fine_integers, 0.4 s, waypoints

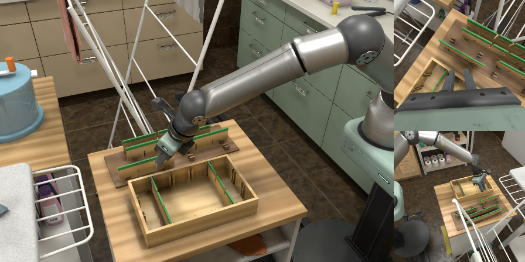R 710 -118 107, 28 -37 -89, -79 -61 1, 22. Camera 916 617 787, -30 -73 -61, -93 38 0
70976,-11822,10668,25688,-12582,6235,2211

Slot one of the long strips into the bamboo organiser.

68134,-18051,10642,28628,-6946,6946,2211
